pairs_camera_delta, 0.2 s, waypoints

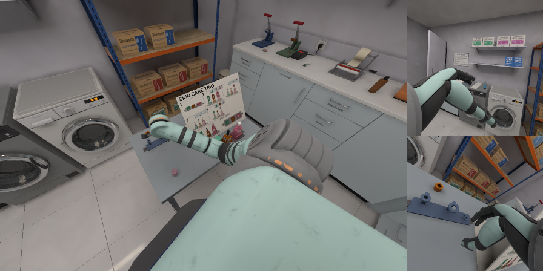R -183 0 712, 1 62 78, -7 -78 62, 40, tips 12 13 104, 20 66 105, 6 66 105. L -518 289 4, -9 -40 91, 91 35 24, 81, tips 13 10 103, 18 -89 104, 3 -89 105. Base. Head -49 51. Camera 657, 1 -63 -78

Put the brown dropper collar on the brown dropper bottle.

R: position x=-38 y=-14 z=+17 rotation rx=-0.4 ry=-6.3 rz=-7.1 grip=+1 thumb thumb_x=+0 thumb_y=+0 thumb_z=+0 index index_x=+0 index_y=+0 index_z=+0 middle middle_x=+0 middle_y=+0 middle_z=+0 | L: position x=+0 y=+0 z=+0 | base forward=+0 left=+0 turn_left=+0.0 | head pan=+0.1 tilt=+0.0
